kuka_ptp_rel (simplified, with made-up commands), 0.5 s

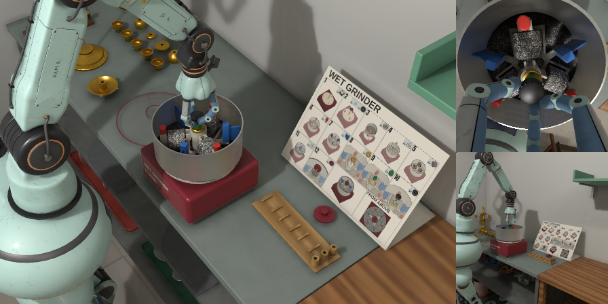R joints 3 13 122 0 40 95, 389 -21 252, 0 0 -100, -14 -99 0, 33, tips 0 -26 146, -2 23 136, -18 16 146. Torso joints 312. Base. Camera -258 -1009 1365, 41 55 -73, 80 -60 0

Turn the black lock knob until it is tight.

PTP_REL {A1 0.10, A2 -0.11, A3 0.21, A4 -0.03, A5 -0.41, A6 -55.54}
GRIP(30.5)
SET_index({index_x -0.3, index_y -1.1, index_z 1.1})
